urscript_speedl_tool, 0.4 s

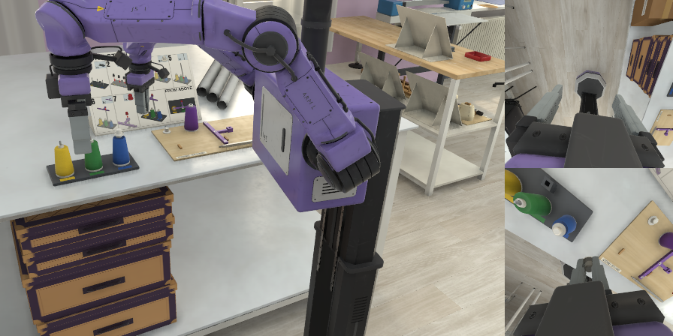R -327 619 1519, 0 100 0, 25 0 97, 15. L -298 402 848, 0 100 0, -31 0 95, 94. Base. Camera 1689, 2 48 88, 100 -4 0

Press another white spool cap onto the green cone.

speedl(in_tool([0.168, -0.152, 0.052, -0.01, -0.01, -0.07]), a=5) # right
rq_move(255) # right
speedl(in_tool([0.000, 0.000, 0.000, 0.00, 0.00, 0.00]), a=5) # left
rq_move(0) # left
set_base([0.000, 0.000, 0.000])
